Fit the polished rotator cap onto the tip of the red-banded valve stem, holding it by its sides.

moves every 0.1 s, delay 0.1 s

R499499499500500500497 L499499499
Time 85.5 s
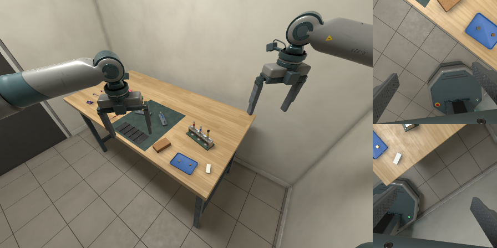C542 R573587364500600500599500516128e637533309 L444608355500600500599500516128e372549310

R496502499
R490506500501500500491
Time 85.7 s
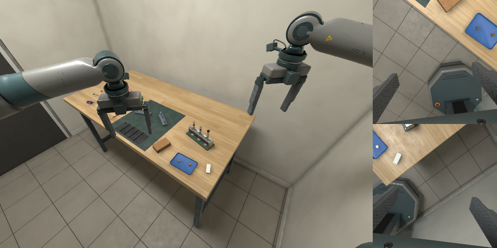C542 R573587364500600500599500516125e637533309 L444608355500600500599500516128e372549310

R479515501
R467525503503500500488
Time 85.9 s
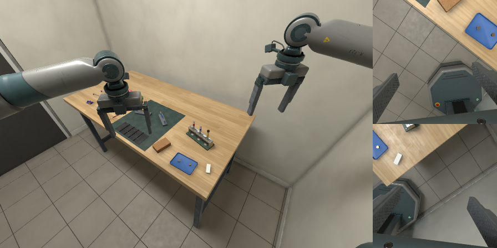C542 R571588365500600500599500516116e636533310 L444608355500600500599500516128e372549310

R456534505503500500500
R448539506504500501486
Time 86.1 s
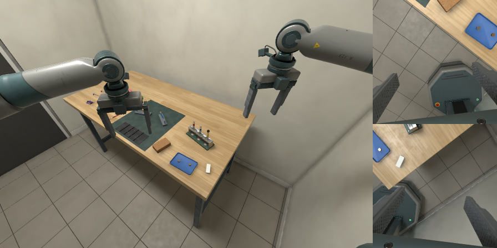C542 R566593365500600501599500516104e634534312 L444608355500600500599500516128e372549310

R444541506505500501500e468509533
R443541506505500501484e468510532
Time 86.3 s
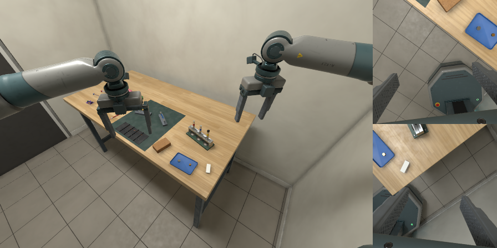C542 R558600367500600503599499515090e630535317 L444608355500600500599500516128e372549310

R443541506506500501500e464512533
R444541506506500502485e462514532
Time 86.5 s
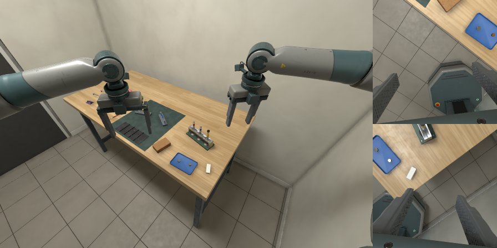C542 R548607368500600506599499515074e625536322 L444608355500600500599500516128e372549310

R443541506506500502500
R444541506506500502485
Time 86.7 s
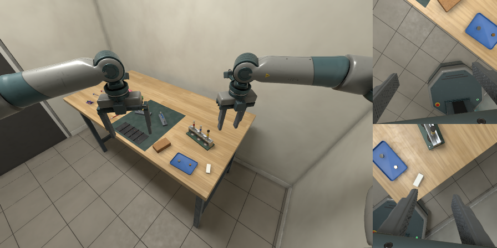C542 R539614369499600509599499515059e619539328 L444608355500600500599500516128e372549310

R444542507506500502500
R445543506507500501492
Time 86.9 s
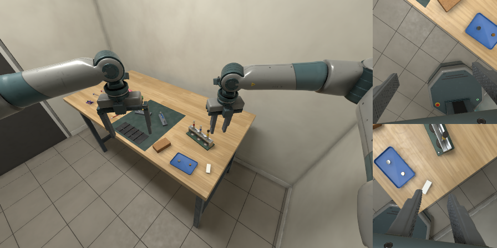C542 R530621370499599512599500515044e612541333 L444608355500600500599500516128e372549310

R446544506507499501500
R447545506506499501500
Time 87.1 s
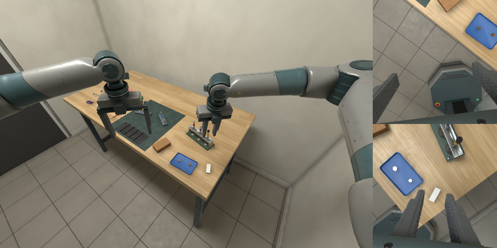C542 R521628372498599516599499515036e605545338 L444608355500600500599500516128e372549310

R448546506506500502500e450528521
R450547507506500502500
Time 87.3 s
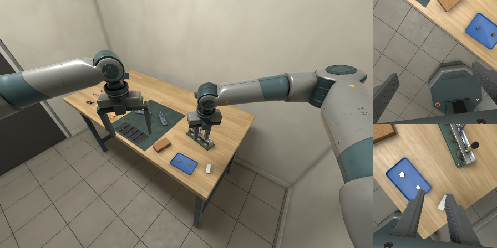C542 R512636373498598519599499516036e597549342 L444608355500600500599500516128e372549310

R452549506
R456552506505500501500
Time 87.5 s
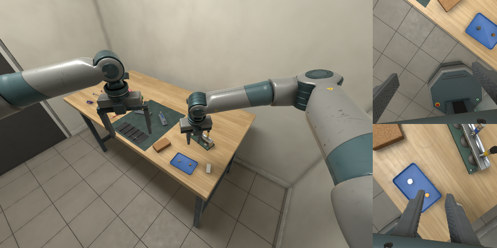C542 R504644374497598522599500516036e589554345 L444608355500600500599500516128e373549310

R460555505
R466557504
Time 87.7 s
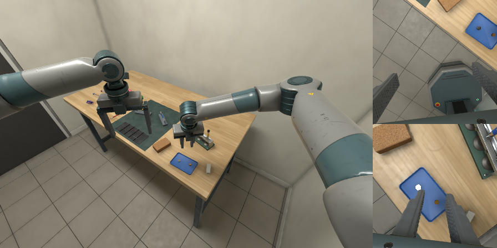C542 R496652375497597524599500516036e581559347 L444607355500600500599500516128e373549310

R475554503
R483547502
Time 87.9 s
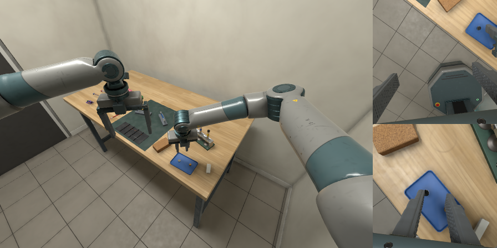C542 R490662376497597525599499516036e574566348 L444608355500600500599500516128e373549310

R491537501
R497526501
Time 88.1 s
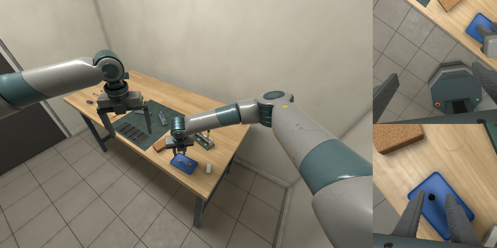C542 R488670376497597525599499515036e569572348 L444608355500600500599500516128e373549310

R500515500
hold
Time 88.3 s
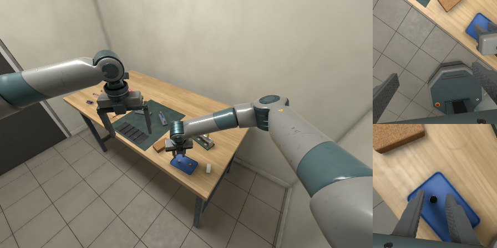C542 R487674376497597525599499516036e567575347 L444608355500600500599500516128e373549310

hold
hold
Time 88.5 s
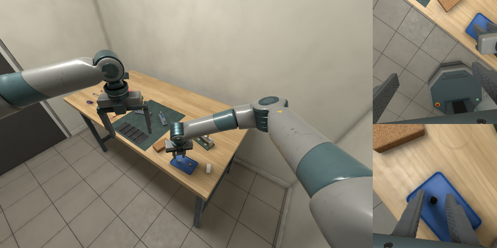C542 R487675377496597525599500516036e567577347 L444607355500600500599500516128e373549310

hold
R500499499
hold
R500498498
hold
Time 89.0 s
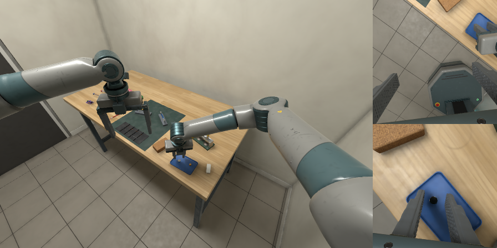C542 R487675377496597525599500516036e567577347 L444608355500600500599500516128e373549310

hold
hold
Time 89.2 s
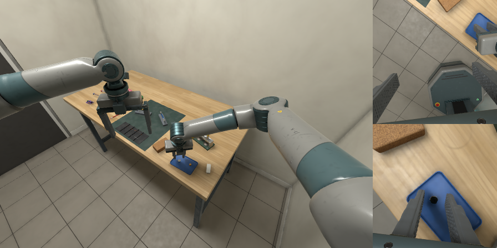C542 R487675376496597525599500516036e567577347 L444608355500600500599500516128e373549310

R501500499
R501504498
R501510498
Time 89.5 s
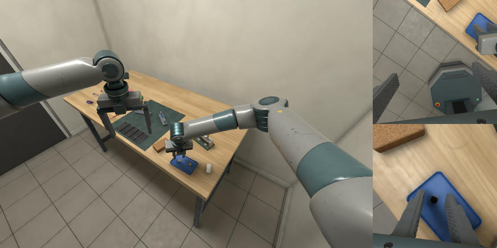C542 R487675376496597525599500516036e567577347 L444608355500600500599500516128e373549310

R501515498
R501517498
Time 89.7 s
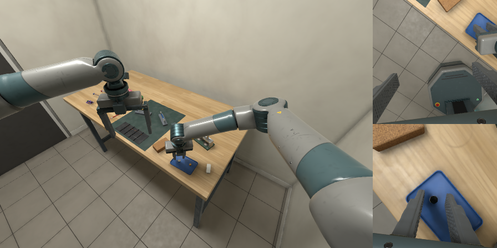C542 R487677376496597525599500516036e567577347 L444608355500600500599500516128e373549310

R501514498
R500510498
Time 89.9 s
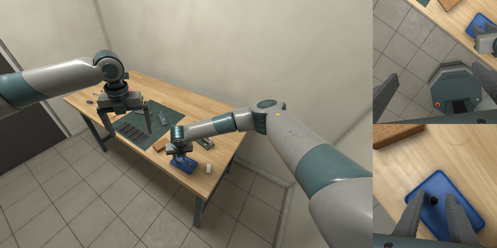C542 R487680376496597525599500516036e566579347 L444608355500600500599500516128e373549310

hold
hold
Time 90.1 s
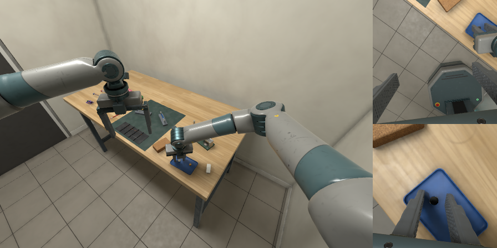C542 R487682376496597525599500516036e566581346 L444608355500600500599500516128e373549310

hold
R501499499500500500464
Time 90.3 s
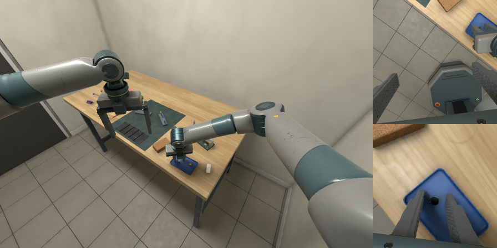C542 R487682376496597525599500516036e566581346 L444608355500600500599500516128e373549310

hold
hold
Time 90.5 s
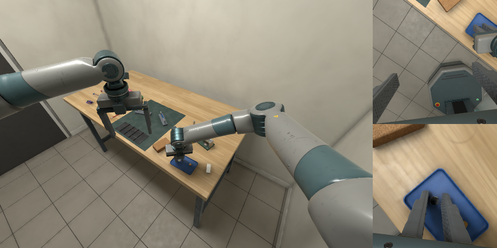C542 R487682376496597525599500516015e566581346 L444608355500600500599500516128e373549310

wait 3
R501493500
R501486501
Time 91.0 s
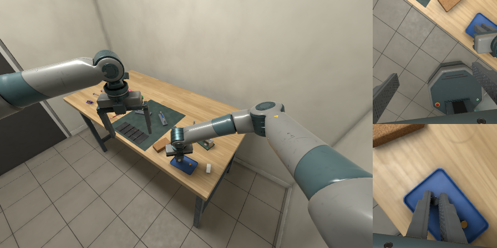C542 R487682376496597525599500516015e566581346 L444608355500600500599500516128e373549310

R502471505
R505459510
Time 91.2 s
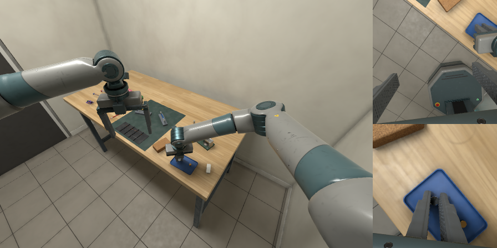C542 R487681376496597525599500516015e566580346 L444608355500600500599500516128e373549310

R509450519 L501499498
R513448528
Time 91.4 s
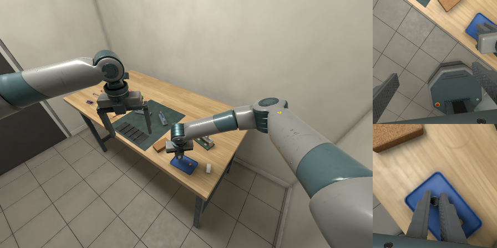C542 R488675377496597525599500516015e568576347 L444608355500600500599500516128e373549310

R516450536500500500500
R518453542
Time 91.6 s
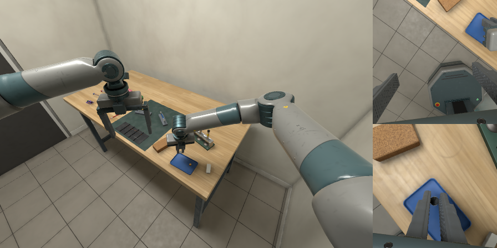C542 R490666382496597525599500516015e570571348 L444608355500600500599500516128e373549310

R520458547
R521462550
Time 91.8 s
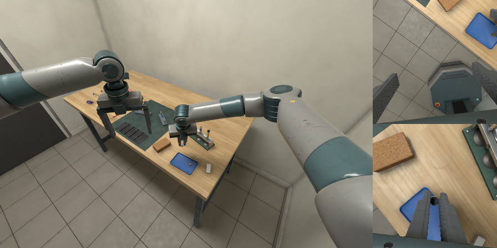C542 R492659388496597525599500516015e572566348 L444608355500600500599500516128e373549310

R523468553
R523472554501500500500
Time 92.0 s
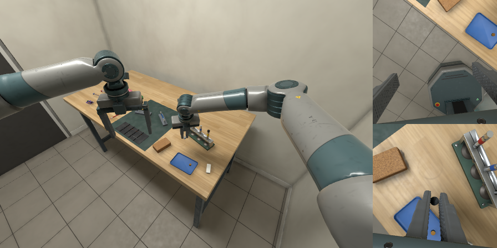C542 R496652397496597525599500516015e574562348 L444608355500600500599500516128e373549310

R523479553
R521484551
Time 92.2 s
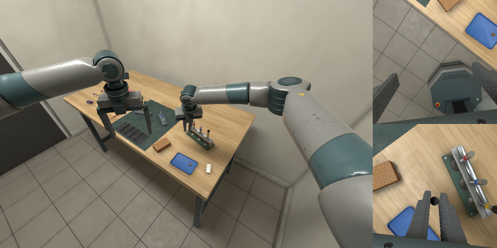C542 R499648406496597525599500516015e574560348 L444608355500600500599500516128e372549310

R519491545
R517496540
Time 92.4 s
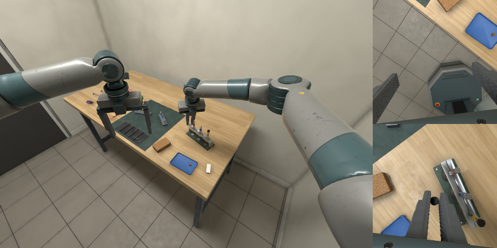C542 R503645415496597525599500516015e573559349 L444608355500600500599500516128e372549309

R514501532
R511505525
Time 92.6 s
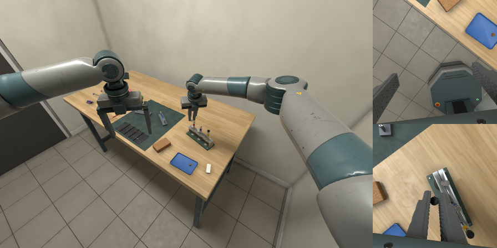C542 R506644422496597525599500516015e571560349 L444608355500600500599500516128e372549309

R508506516
R506505510
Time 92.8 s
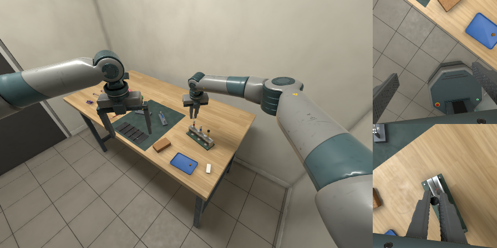C542 R508645427496597525599500516015e569561349 L444608355500600500599500516128e372549309

hold
hold
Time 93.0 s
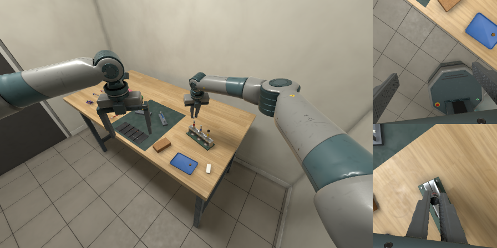C542 R509646429496597525599500516015e568562349 L444608355500600500599500516128e373549309

R500499499
hold
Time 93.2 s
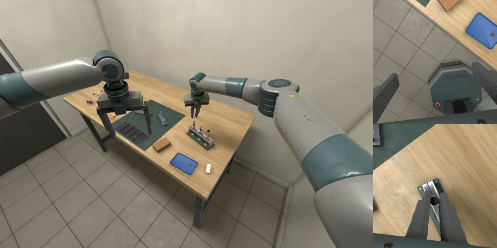C542 R509646430496597526599500516015e568563349 L444607355500600500599500516128e372549309

hold
R500503498
R501507498
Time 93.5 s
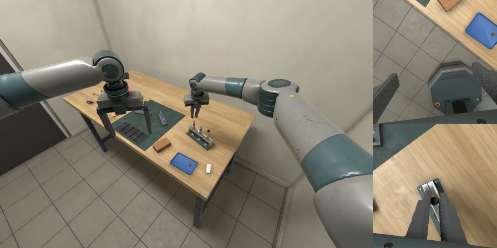C542 R509646430496597526599500516015e567563349 L444608355500600500599500516128e372549309

R501510498
R501510498
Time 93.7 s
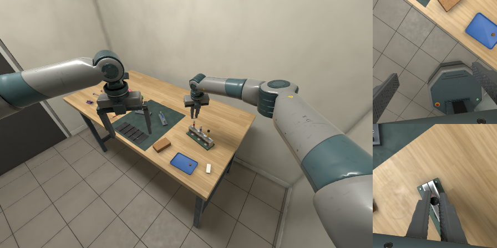C542 R509648429496597526599500516015e567563349 L444608355500600500599500516128e372549309

R500508498
R500507499
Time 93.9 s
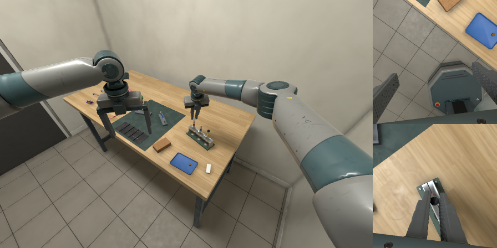C542 R509650429496597526599500516015e567564349 L444608355500600500599500516128e372549309

R500506499
R501505499
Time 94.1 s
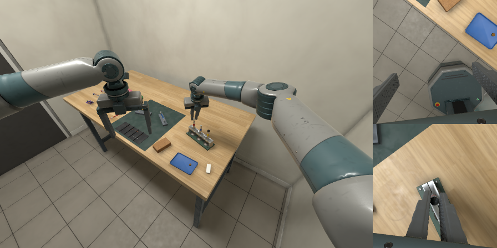C542 R509651429496597526599500516015e567565349 L444608355500600500599500516128e372549309

R501504499
R501504499
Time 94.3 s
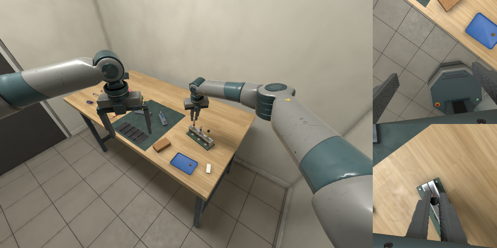C542 R509652430496597526599499516015e566566349 L444608355500600500599500516128e372549309

hold
hold
